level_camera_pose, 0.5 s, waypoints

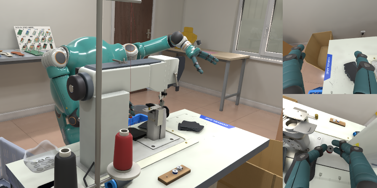R -24 439 1160, 56 60 -57, -54 -27 -80, 13, tips 0 -15 145, 12 13 146, -12 17 147. L 371 255 1446, 71 55 -44, -65 27 -71, 126, tips 0 75 145, 12 -74 147, -12 -74 147. Base. Camera 586, 2 29 96, 100 -6 0
R494610540556560443446473420013t500500500i500500500m500500500 L593564611571555456435527429126t500500500i500500500m500500500 B500500500

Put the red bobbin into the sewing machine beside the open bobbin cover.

R507602559562535430439466429011t500503499i500501500m500498499
